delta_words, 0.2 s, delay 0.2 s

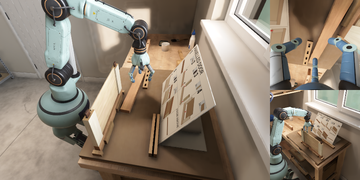R 8 475 665, 0 100 1, -90 0 44, 82, tips 0 -49 147, 42 25 147, -42 25 146. Base. Camera 628, -3 65 76, 100 5 0

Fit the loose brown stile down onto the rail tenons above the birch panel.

R left 38 down 32 away 18 tipnear 1 ccw 9t500500500i500500500m500500500 B500500500
